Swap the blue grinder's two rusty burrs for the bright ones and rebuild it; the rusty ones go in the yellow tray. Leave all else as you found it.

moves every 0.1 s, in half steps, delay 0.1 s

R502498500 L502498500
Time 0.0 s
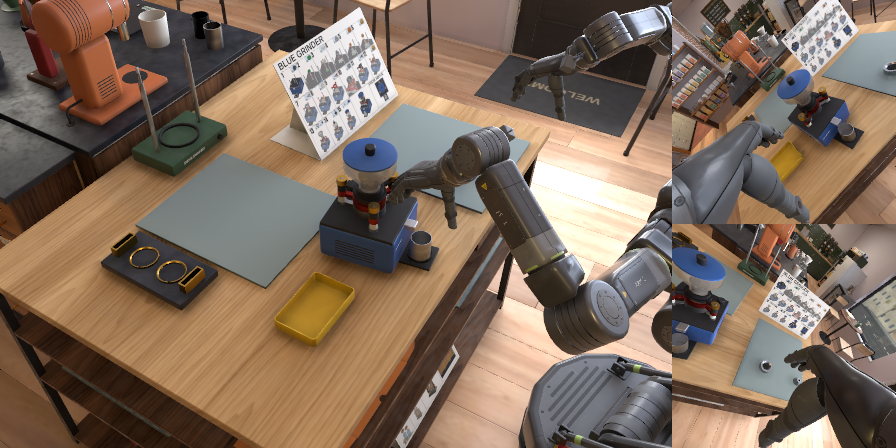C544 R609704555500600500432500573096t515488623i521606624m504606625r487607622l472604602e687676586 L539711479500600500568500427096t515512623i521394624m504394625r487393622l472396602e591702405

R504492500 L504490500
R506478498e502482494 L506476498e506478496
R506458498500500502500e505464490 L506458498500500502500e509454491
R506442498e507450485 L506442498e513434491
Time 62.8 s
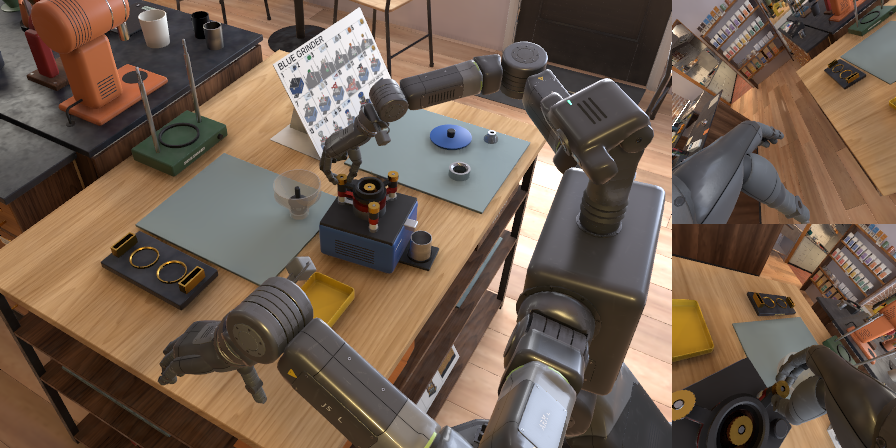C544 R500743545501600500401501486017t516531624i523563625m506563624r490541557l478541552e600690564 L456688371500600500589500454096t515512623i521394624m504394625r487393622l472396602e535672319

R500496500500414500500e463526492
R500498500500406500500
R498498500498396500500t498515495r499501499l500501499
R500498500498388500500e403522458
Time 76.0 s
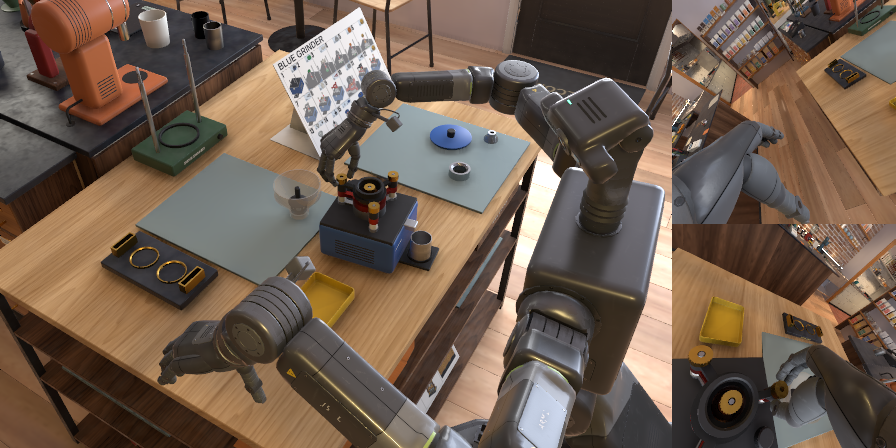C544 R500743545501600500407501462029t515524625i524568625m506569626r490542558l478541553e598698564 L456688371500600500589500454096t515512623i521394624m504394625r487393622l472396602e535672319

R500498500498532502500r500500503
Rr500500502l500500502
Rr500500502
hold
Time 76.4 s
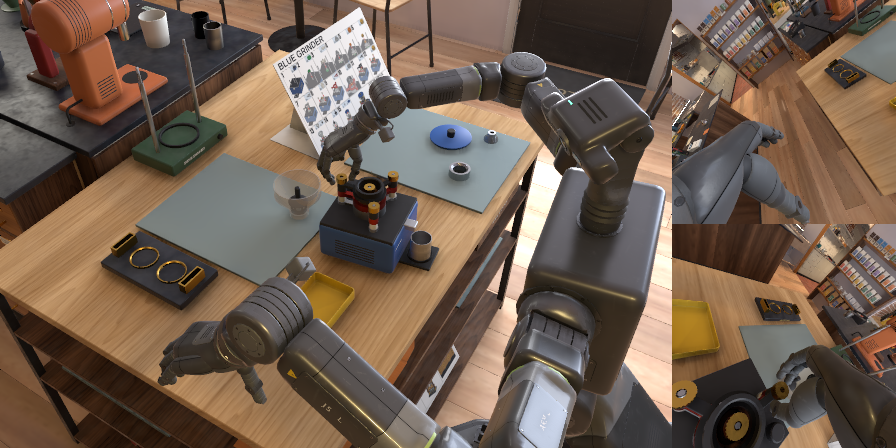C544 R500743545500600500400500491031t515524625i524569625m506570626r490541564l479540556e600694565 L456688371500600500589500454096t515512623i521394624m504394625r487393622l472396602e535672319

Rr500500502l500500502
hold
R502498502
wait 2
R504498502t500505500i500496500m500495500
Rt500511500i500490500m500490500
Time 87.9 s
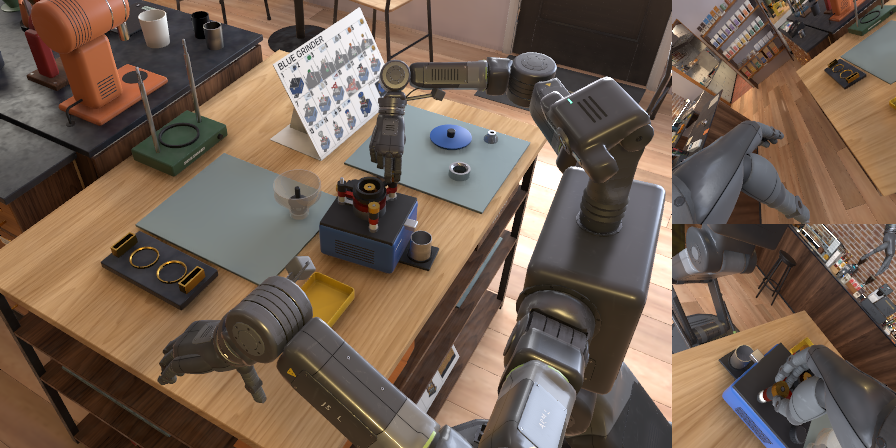C544 R530744548500600500502500400016t514532624i524562625m505562624r490543556l478542551e602695565 L456688371500600500589500454096t515512623i521394624m504394625r487393622l472396602e535671318

R502500498502384500500
R502498498502382500500e411482464
R502498498502384500500e427466463
R502498500502392500500e443444460
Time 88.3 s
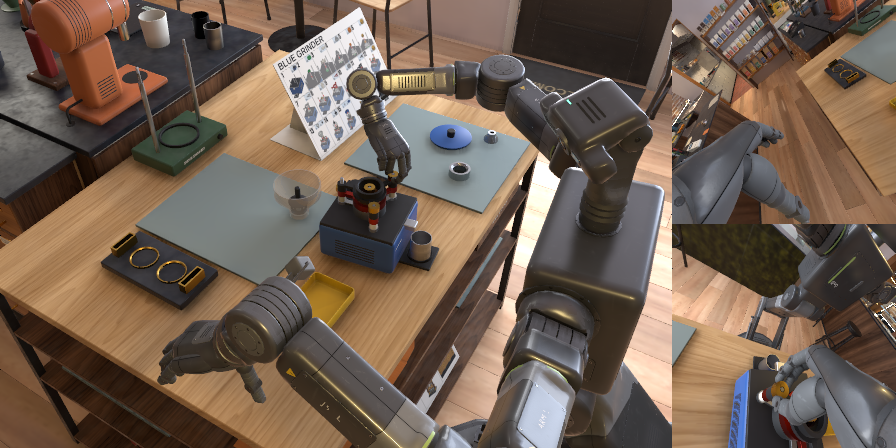C544 R530744548499600499566500425016t514531624i524562625m505562624r490543556l478542551e588693561 L456688372500600500589500454096t515512623i521394624m504394625r487393622l472396602e535672319

R504498500502428498500
Re483474485
R504500502502494500500
hold
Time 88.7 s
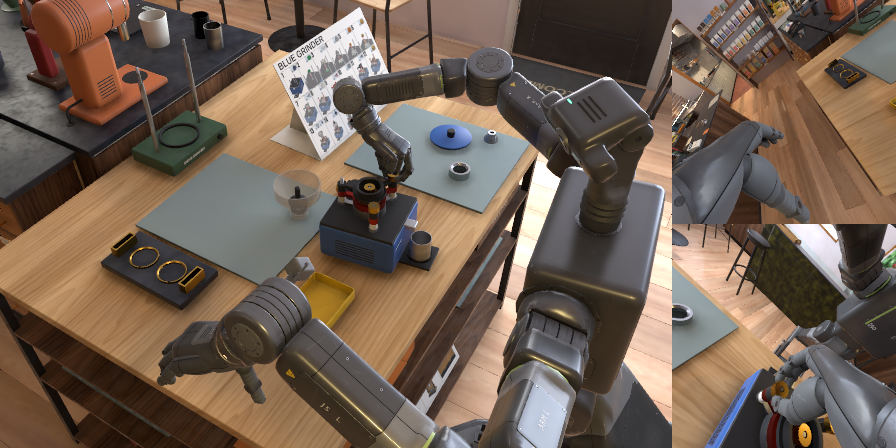C544 R530744547501600499590499457016t515531624i524562625m505561624r490543556l478542551e580686555 L456688371500600500589500454096t515512623i521394624m504394625r487393622l472396602e535672319

hold
Rt500509497i499497499m500497498
R504500500502510500500t500501500i500501500m500499500
R504500500502548500500t500499500m500501500
R504500502502590502500t500499500i500501500m500502500e542506523 Le500502500
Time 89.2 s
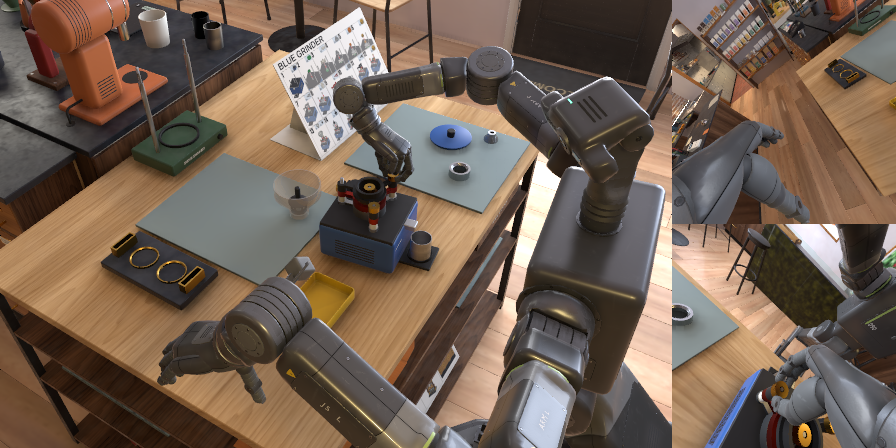C544 R530744547501600499589499454018t515529624i524563625m505562624r490543556l478542551e581686556 L456688371500600500589500454096t515512623i521394624m504394625r487393622l472396602e535672319

R504500504502616500500t500499500i500502500m500503500
R504498506502622500500t500498500i500503500m500503500e581504537
R504498504500624500500t501498500
R504498504500624502500m500502500e606494533
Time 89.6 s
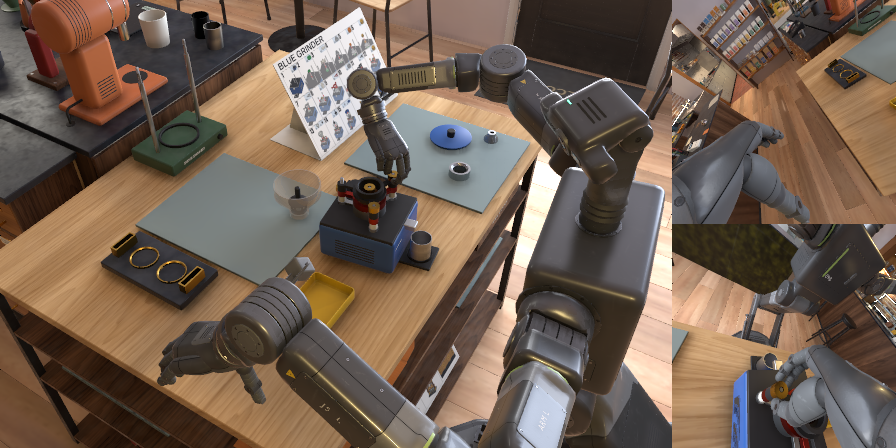C544 R530744547501600500533500406023t515527624i524566625m505565624r490543556l478542551e595687562 L456688371500600500589500454096t515512623i521394624m504394625r487393622l472396602e535672319

R504498502500624502500i500502500m500502501r500499502l500499501
R504498502500622502500t500499500m501503501r500498506l501498505
R502496500500618502500r500498504l500499504e609492511
R500498502500614502500l500499503
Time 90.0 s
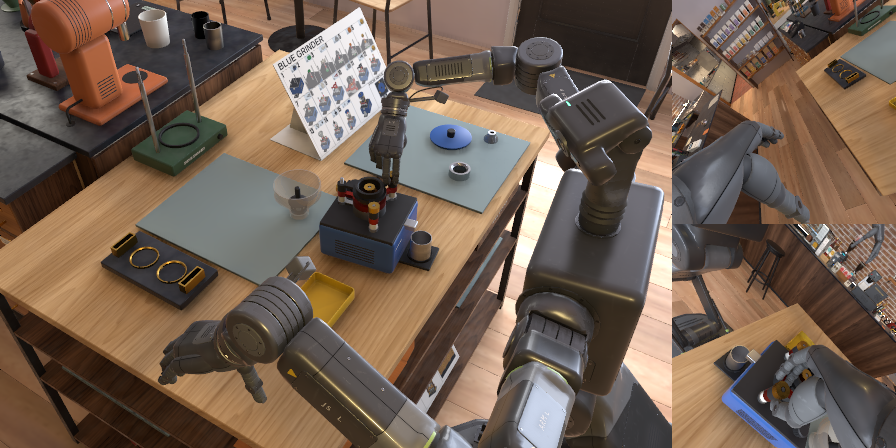C544 R530744548501600500462501407027t515525624i524568625m506567624r490542558l478540553e611686566 L456688371500600500589500454096t515512623i521394624m504394625r487393622l472396602e535672319

R498498500500602502500m500503501r500500502l500500502
R500502500500590502500
R498500498500586500500m499503501r500500502l501500502e538480493
R500498500500582500500m499501500r500500502e524486494
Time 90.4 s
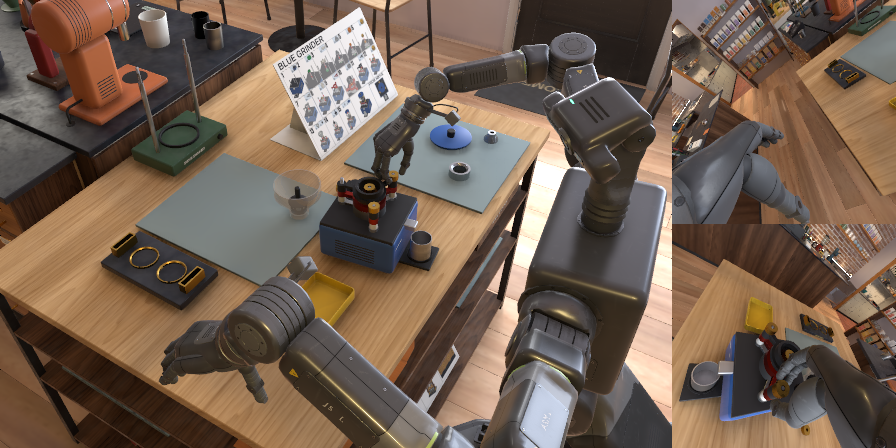C544 R530744548500600500411500454028t515525624i524568625m507569625r490541562l478540556e627684566 L457688371500600500589500454096t515512623i521394624m504394625r487393622l472396602e535672319

R500498500500578500500i500501501m500499500r500500502l501500502e512500499
R500500500500576500500r500500502e500518504
R500498502500582500500e488522507
R500500502500590500500r500499501l500500501e470524508
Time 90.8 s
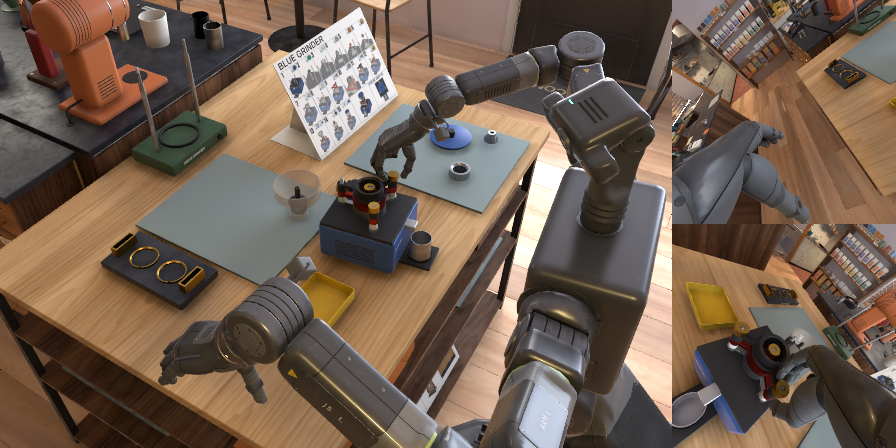C544 R530744547501600500400501506029t515525624i524569626m506569625r490541564l479539559e630684566 L457688371500600500589500454096t515512623i521394624m504394625r487393622l472396602e535672319

R498500504500598502500r500499501e442516504
R496500502500608500500
R498498502500618500500
R498498500502620498500e380462480
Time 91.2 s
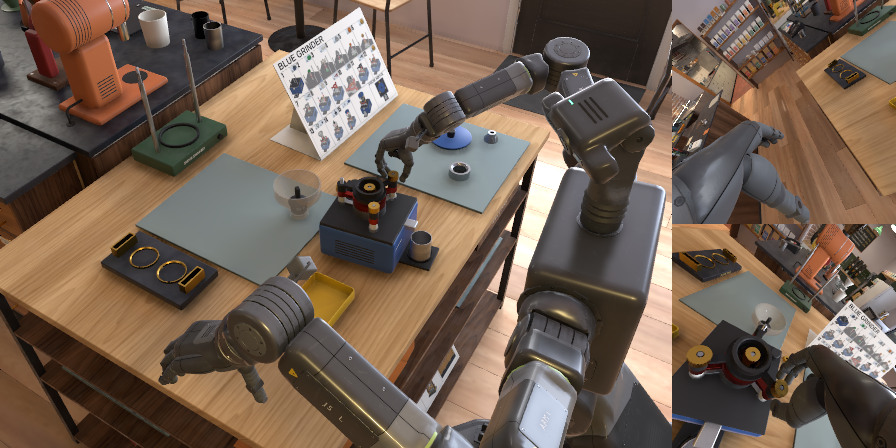C544 R530744548500600499432501573029t515525624i524569626m506568625r490540566l479539559e615685566 L457688371500600500589500454096t515512623i521394624m504394625r487393622l472396602e535672319

R500500500502620498500
R500498500502622498500e383472464
R502500500500622498500e397464457
R502500502500620498500e408456450
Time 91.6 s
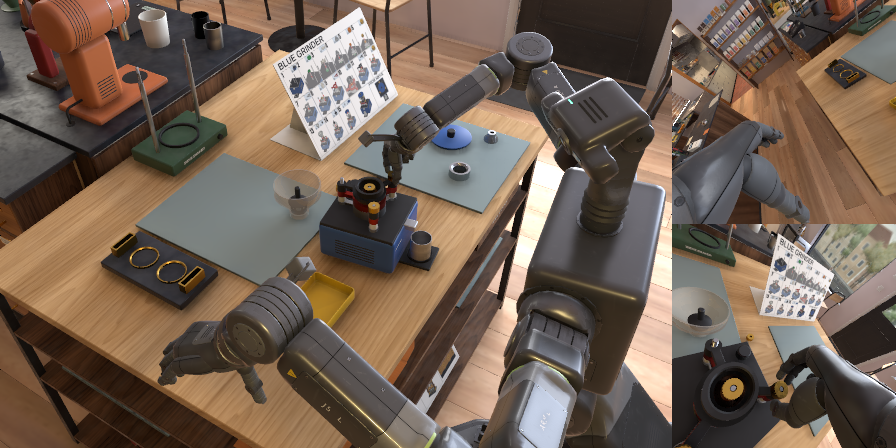C544 R530744547499600500497500600029t515525624i524569626m506568625r490540566l479539559e598681562 L456688371500600500589500454096t515512623i521394624m504394625r487393622l472396602e535672319

R502498502500622498500m500501500e420456447
R502498502500622498500e433464450
R500496502500608498500e449482463
R500496502500566500500
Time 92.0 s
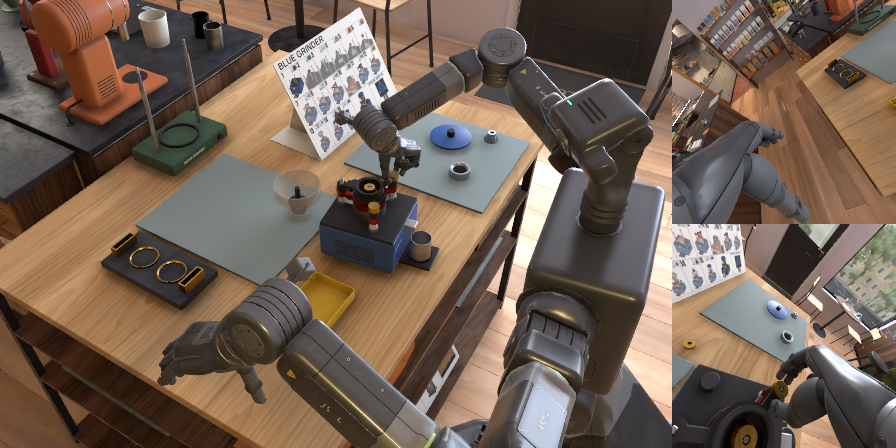C544 R530744547500600500571500570029t513525624i524569626m506569625r490540566l479539559e583673553 L456688371500600500589500454096t515512623i521394624m504394625r487393622l472396602e535672319

R498498504500526500500t506500501
Rt503500500
Rt501500500
hold
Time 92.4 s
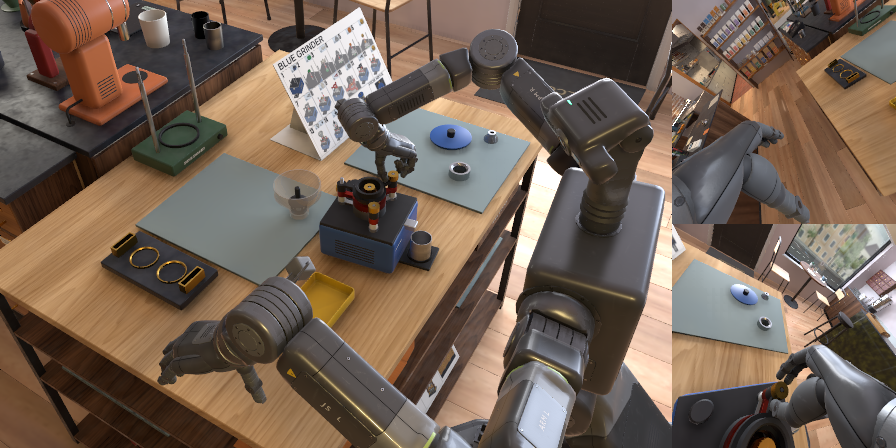C544 R530744548500600500588499547029t515525624i524569626m506569625r490540566l479539559e579673550 L456688371500600500589500454096t515512623i521394624m504394625r487393622l472396602e535672319

hold
Rt500504500i500495500m500496500
Rt500510500i500494500m500490500
R502498502500498500500t499505500i500493500m500493500
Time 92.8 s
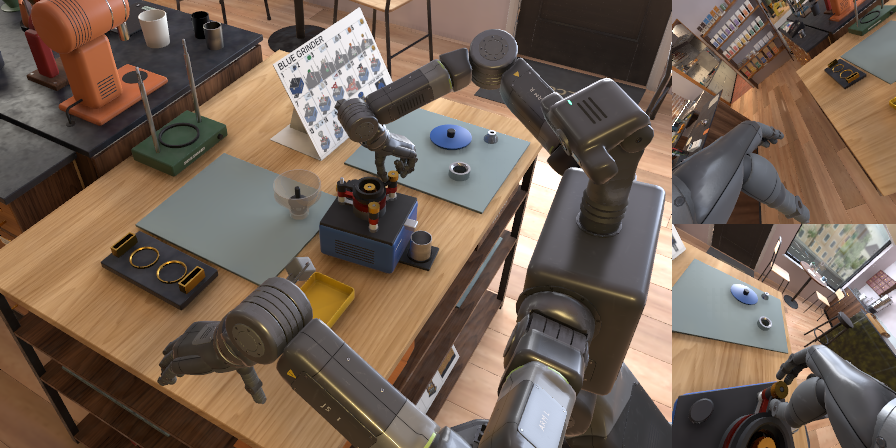C544 R530744547500600500588499547025t516526625i524566626m506567625r490540566l479539559e579673550 L456688371500600500589500454096t515512623i521394624m504394625r487393622l472396602e535672319

R504500502500488500500i500493500m500494500
R504500502500452500500t500505498i499497499m500498498
R502500502498412500500t501512496i499496498m500495497r500500498l500500498e535480512
R502500502498386500500t500519494i498494497m500493496r500500497
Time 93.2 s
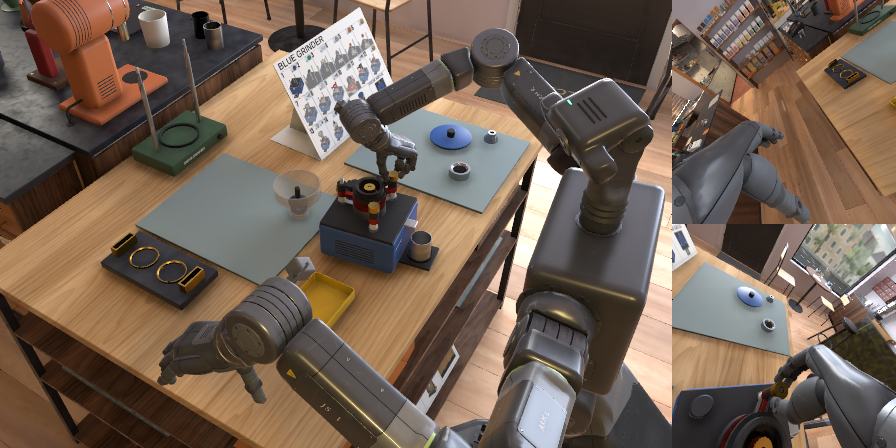C544 R530744547500600500577500564018t516529625i524562626m506562625r490540566l479539559e582671551 L456688371500600500589500454096t515512623i521394624m504394625r487393622l472396602e535672319

R502498502500380500500i499492497r500500497l501500497
R502498502500380502500r500500497e578492533
R502498502500380502500r500500497l501501498e593510540
R502498502500380500500i499493498r500500497l501501498
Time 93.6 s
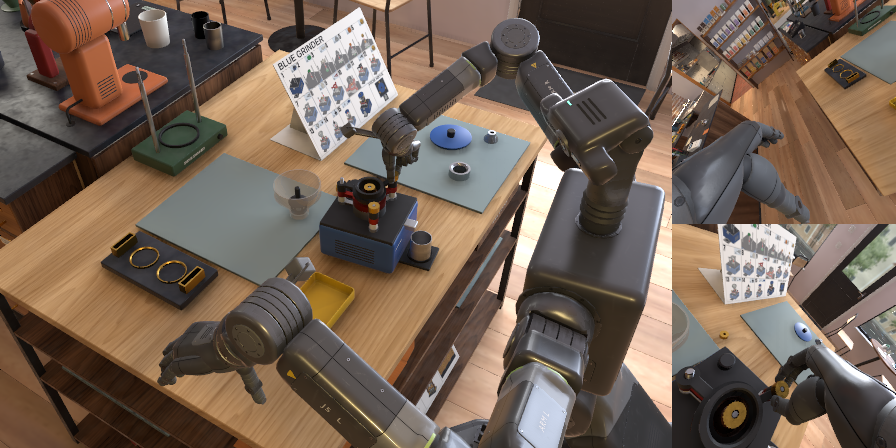C544 R530744547500600500506500600016t516530624i524561625m507562625r490540562l479540556e597670558 L456688371500600500589500454096t515512623i521394624m504394625r487393622l472396602e535672319

R502498502500380500500r500500497l500500498e617550546
R502498500500380502500l500500498e625564542
R502498502500382502500m499492497r500501497l500500498
R502498502500390502500
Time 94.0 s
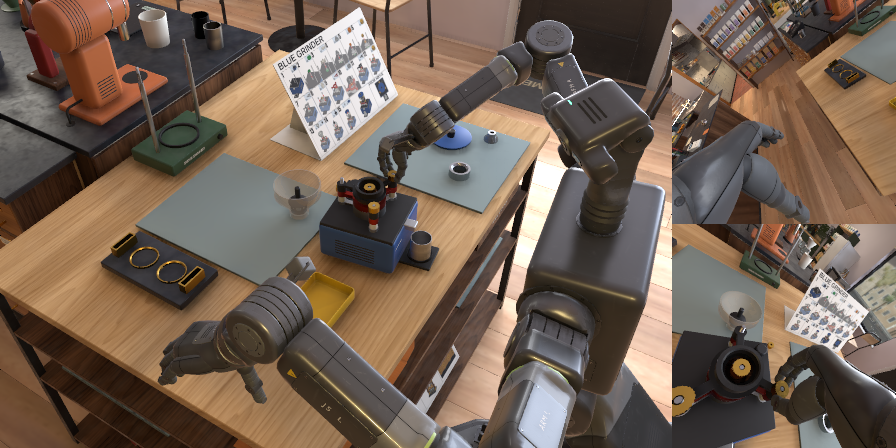C544 R530744547501600500439501579016t516531624i524562625m507563625r490540559l479540554e614677564 L456688371500600500589500454096t515512623i521394624m504394625r487393622l472396602e535672319

R502498502498398500500t500516495l500501498
R502498502498408500500
R502498502498414502500r500501499
R502498502498418502500e516510501
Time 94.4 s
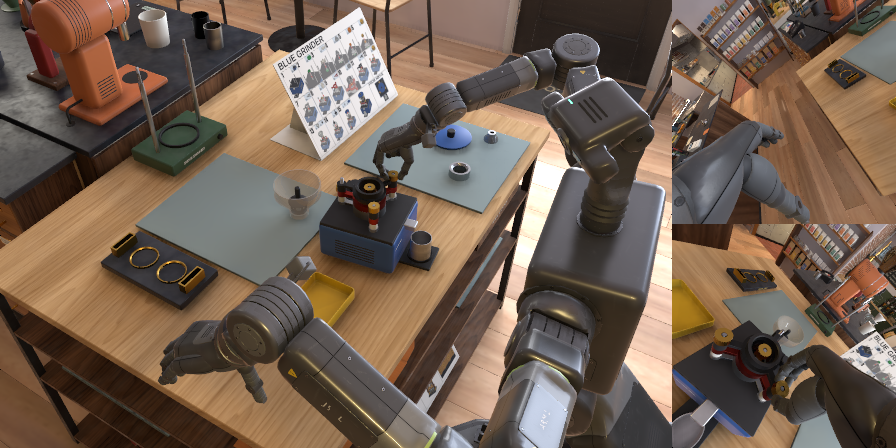C544 R530744547501600501402501520016t516531624i524562625m506563625r490541557l478541551e628686566 L456688371500600500589500454096t515512623i521394624m504394625r487393622l472396602e535672319

R500498502498420500500
R500498502498420500500r499501500l500501500
R500498502498418500500
R500498502498410500500e454506503
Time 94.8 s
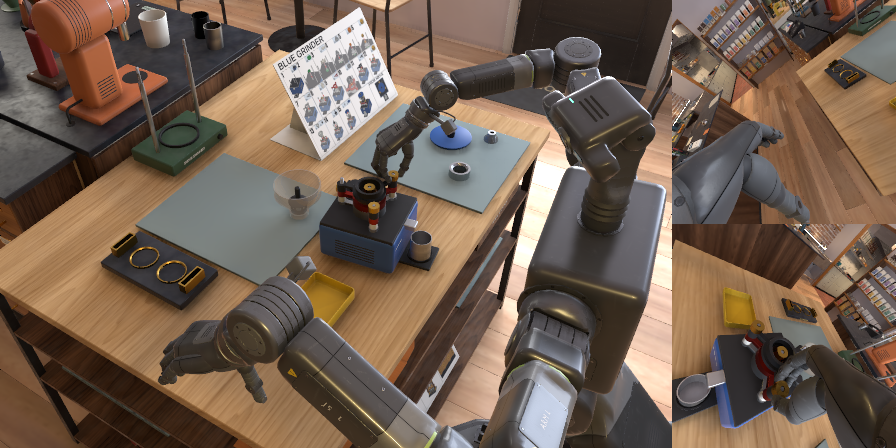C544 R530744547500600501406501466016t516531624i524562625m506563625r490542556l478541551e629688567 L456688371500600500589500454096t515512623i521394624m504394625r487393622l472396602e535672319

R500498502498400500500
R502498500500388500500
R502498500500382500500e397498491
R500498500500380500500t499512496i498493498m500492497
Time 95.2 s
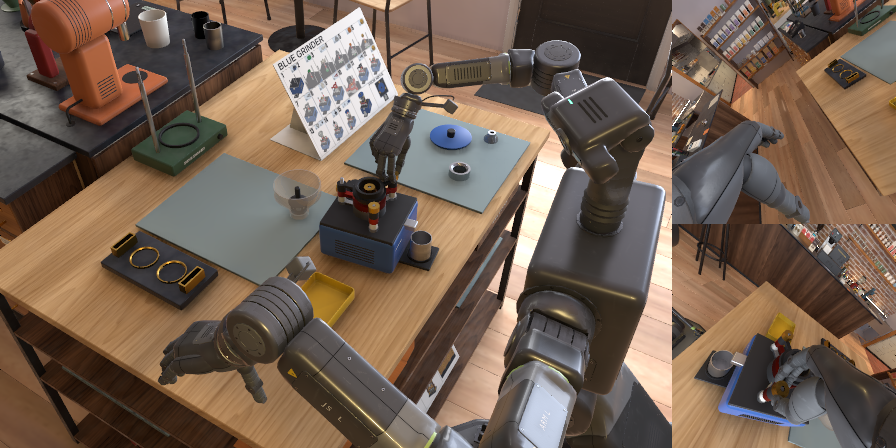C544 R530744548500600500447500415016t516531624i524562625m506563625r490543556l478542551e616689567 L456688371500600500589500454096t515512623i521394624m504394625r487393622l472396602e535672319

R500498500500380500500t499511497i498495498m500493497
R502498500500380500500t500513496i499494498m500492497e392500469
R502498500502380500500t500515496i499493498
R502498500502380500500t500516495i499493498e413490464
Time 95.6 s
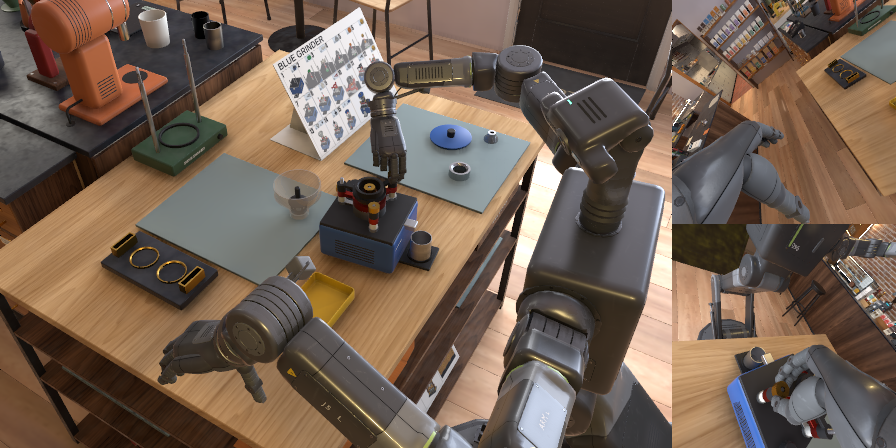C544 R530744548499600499526500403016t515531624i524562625m506562625r490543556l478542551e595689563 L456688371500600500589500454096t515512623i521394624m504394625r487393622l472396602e535672319

R502498500502380498500e429484463
R502498500502400498500t500517495e450474467
R504498500502442498500
R504498500
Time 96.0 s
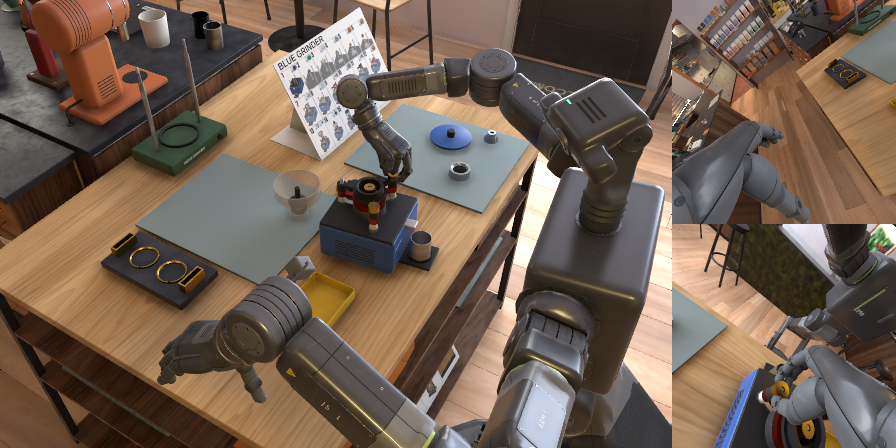C544 R530744548500600499586499449016t516530624i524561625m506562625r490543556l478542551e581687556 L456688371500600500589500454096t515512623i521394624m504394625r487393622l472396602e535672319

hold
hold
Rt499513496i499495498m500494498
R504498500502510502500t500505498i500498499m500498499
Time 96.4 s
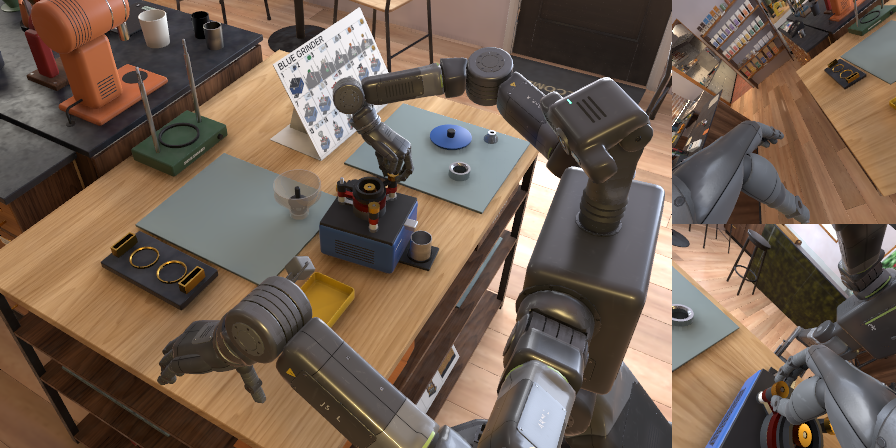C544 R530743548501600499591499458016t516530624i524561625m506562625r490543556l478542551e580686555 L456688371500600500589500454096t515512623i521394624m504394625r487393622l472396602e535672319

R504498500502548502500t500499500i500501500m500501500e519500511
R504498500502590502500t500499500i500501500m500501500
R504498502500616500500t500499500i500502500m500502500e562504532
R504498504500622500500t501499500i500502500m500503500
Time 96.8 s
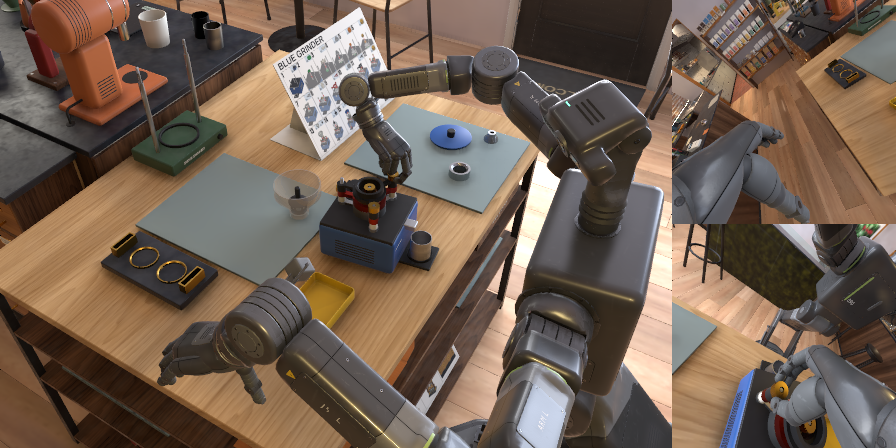C544 R530743547500600500567500426020t515528624i524563625m506563625r490543556l478542551e583686557 L456688371500600500589500454096t515512623i521394624m504394625r487393622l472396602e535672319

R504500504500622500500t501497500i500505500m500505500r500500501l500500501e599498536
R504500504500624502500t500497500r500499502l501498503
R502498502500622502500t499498500r500498506l501497504
R502498502500624502500i500502500r500499504l500499504e617494518
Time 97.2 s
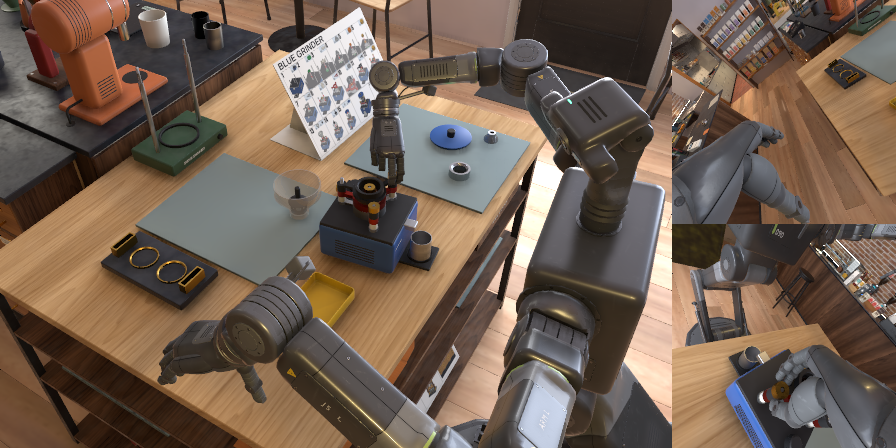C544 R530744548501600500481501402029t516524624i524568625m507568625r490541559l478540554e606687565 L456688371500600500589500454096t515512623i521394624m504394625r487393622l472396602e535672319

R502498500500620502500l500500503
R502498500500614502500r500500502l500500503
R500498500500600502500m499502501
R498500500500588502500r500500502e552482495
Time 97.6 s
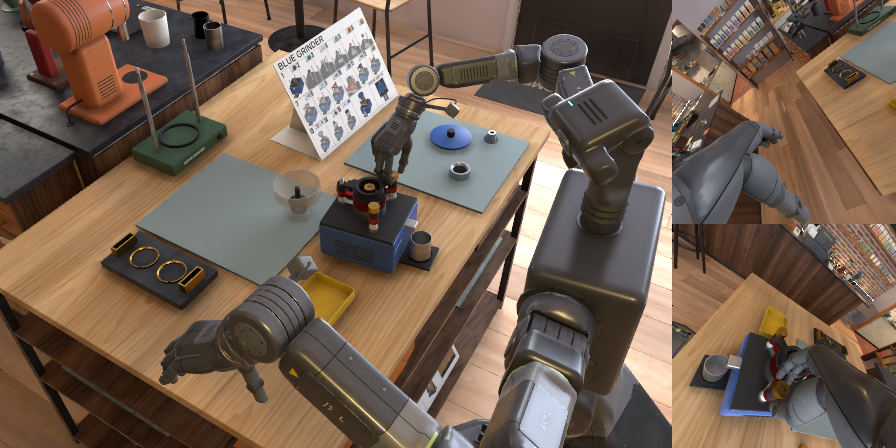C544 R531743548501600500422501437029t515524624i524569625m507567625r490541562l478540558e621685566 L457688371500600500589500454096t515512623i521394624m504394625r487393622l472396602e535672319

R498500500500580502500r500500502l501500501
R500498500500578500500r500500502e522492497
R502500500500578500500r500500502e512514501
R500500500500580500500l500499501e502524506
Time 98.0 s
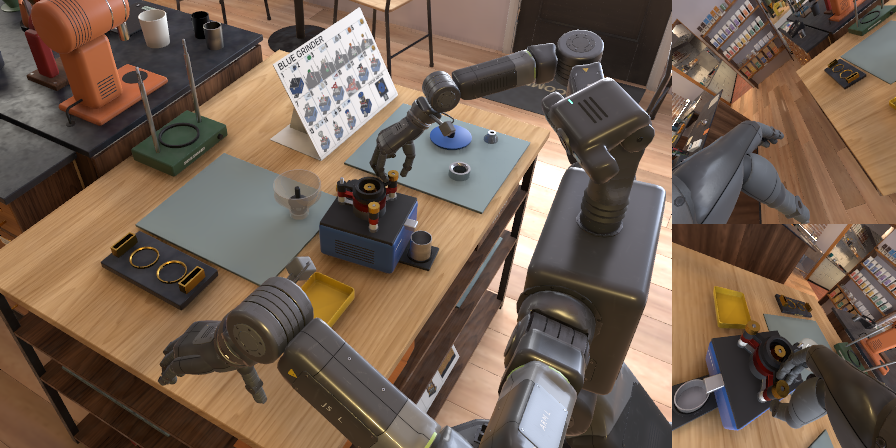C544 R530743547501600500401501487030t515524624i524569625m506569626r490541565l479540559e629683566 L456688371500600500589500454096t515512623i521394624m504394625r487393622l472396602e535672319

R500498502500584500500e486526507
R498498502500590500500e462524507
R498498502500598502500
R498498500502608500500
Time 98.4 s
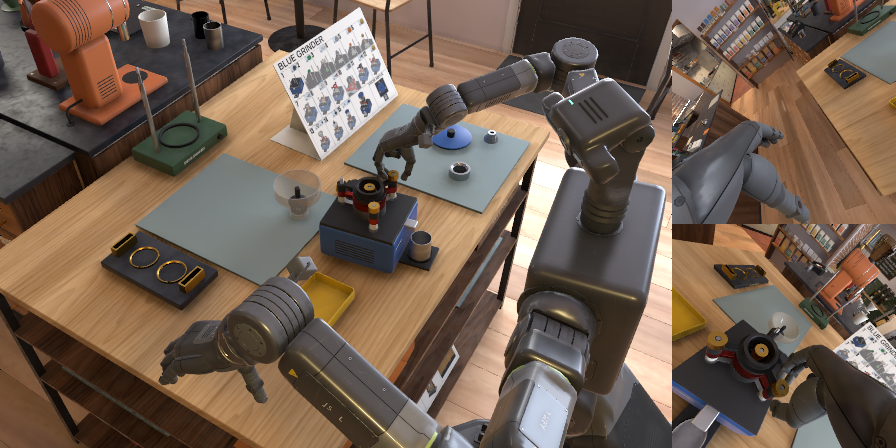C544 R531744547501600499410501544030t515524624i524569625m506569626r490541566l478539560e627688567 L457688371500600500589500454096t515512623i521394624m504394625r487393622l472396602e535672319

R498498502502616500500
R498500500502622498500e381466482
R500500502500624498500
R500500502500622498500e385472464
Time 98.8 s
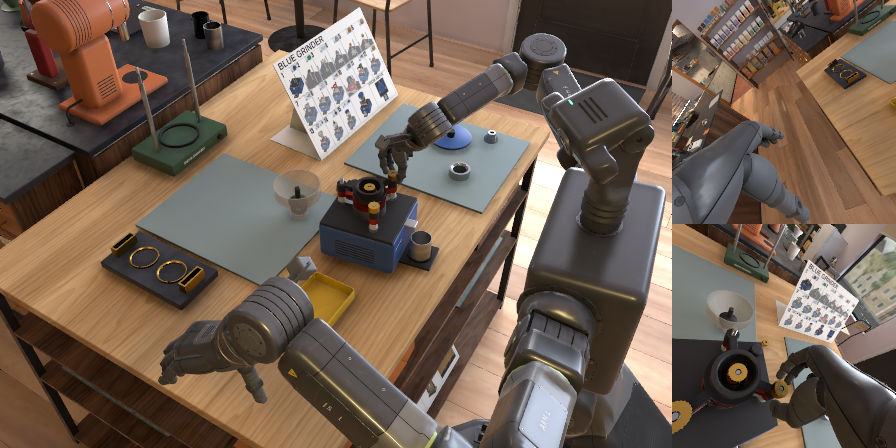C544 R530743547499600499467500595030t515524624i524569625m506569626r490541566l478539560e609684565 L456688371500600500589500454096t515512623i521394624m504394625r487393622l472396602e535672319

R500500500500622498500e397452453
R502498500500622498500e406442444
R502496502500624498500e422452447
R502498502500622498500e437474456
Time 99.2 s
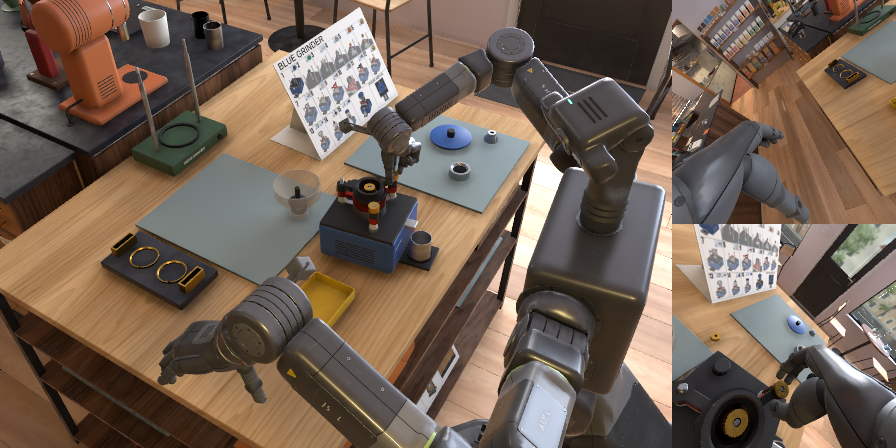C544 R530744547499600500556501583030t515524624i524569625m506569626r490541566l478539560e585674555 L456688371500600500589500454096t515512623i521394624m504394625r487393622l472396602e535672319

R502498502500612498500e449484463
R502498502500572498500
hold
R502498502
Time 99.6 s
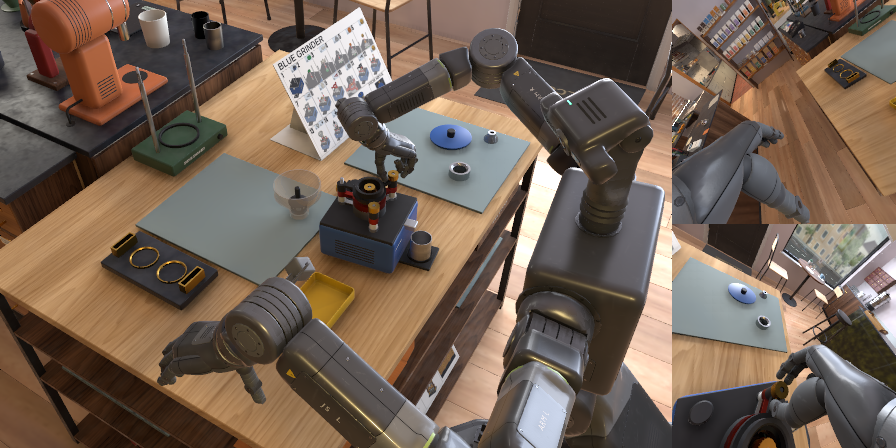C544 R530743547500600500590500543030t515524624i524569625m506569626r490541566l478539560e579672550 L456688371500600500589500454096t515512623i521394624m504394625r487393622l472396602e535672319

hold
Rt500501500m500499500
Rt500507500i500494500m500494500
Rt500511500i500489500
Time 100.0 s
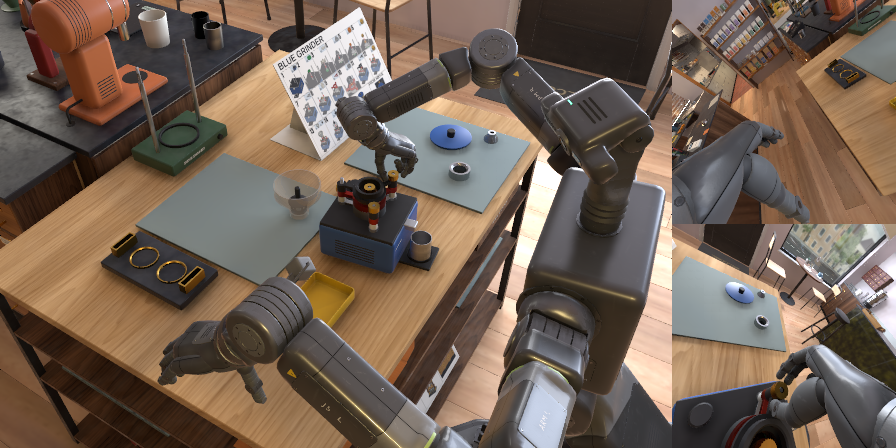C544 R530743547500600500590500543029t515525624i524569625m506568626r490541566l478539560e579672550 L456688371500600500589500454096t515512623i521394624m504394625r487393622l472396602e535672319

R502500502500498500500t500505500i499493500m500494500
R504500502500496500500t500499500i499495500m500494500
R504500502500468500500t500507498i499498499m500498499
R502500502500426502500t501515496i499495498m500496497r500500498l501501498
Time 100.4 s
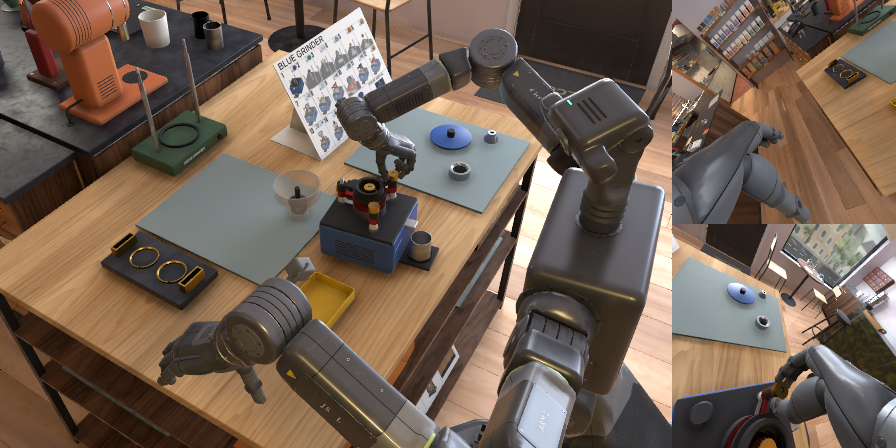C544 R530743547501600500589499545019t515527625i524561626m506561626r490541566l478539560e579672550 L456688371500600500589500454096t515512623i521394624m504394625r487393622l472396602e535672319

R502498500500392502500t502522493i499493497m500495496r500500497e541476513
R502498502500382500500t501518495m500495498l501501497
R502498502500380500500t501518494i499491497m500494498r500500497e570484527
R502498502500378500500r500500497l501500498e587506540
